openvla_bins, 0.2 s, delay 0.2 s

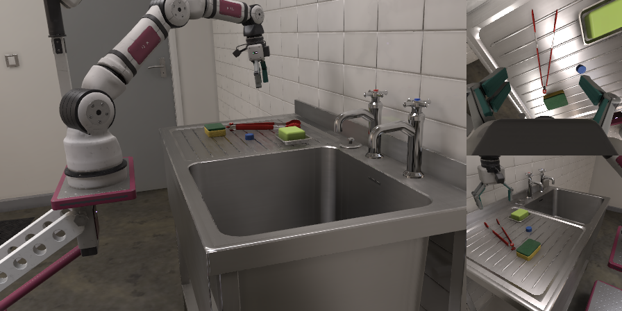R 101 -257 1631, 15 95 27, -16 29 -94, 120. Camera 655, -6 -96 -28

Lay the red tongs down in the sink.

done
